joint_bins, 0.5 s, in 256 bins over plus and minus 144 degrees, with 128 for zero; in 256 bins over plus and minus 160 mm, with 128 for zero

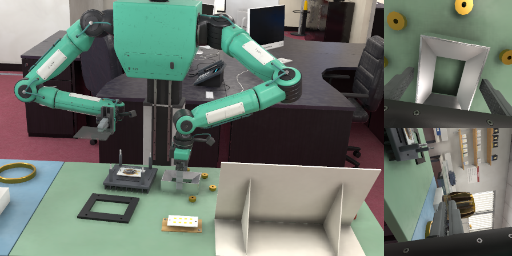R joints 11 48 -98 130 -85 -95 8, 301 -170 125, 100 0 0, 0 1 100, 4. L joints 68 42 -100 109 -114 72 -17, 483 173 37, -1 -1 -100, 100 1 -1, 110. Torso joints 780. Base. Camera 2004 375 805, -93 -11 -35, -13 99 4

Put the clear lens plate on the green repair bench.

128 128 128 128 128 128 128 1 132 124 130 131 132 133 132 167 128 128 128 128
